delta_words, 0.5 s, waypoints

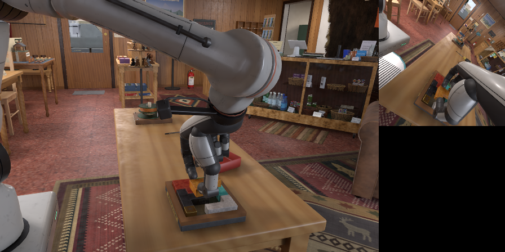R 30 295 505, 6 100 -1, -30 2 95, 20, tips 24 38 155, 25 95 157, 9 64 90, -15 61 80, -32 60 72. Base. Camera 361, 1 31 95, 100 -3 0

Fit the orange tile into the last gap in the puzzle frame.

R right 2 down 13 near 13 tipnear 1 cw 1 tipleft 3 close 15t502519492i502483492m500500500r501499500l501500500 B500500500
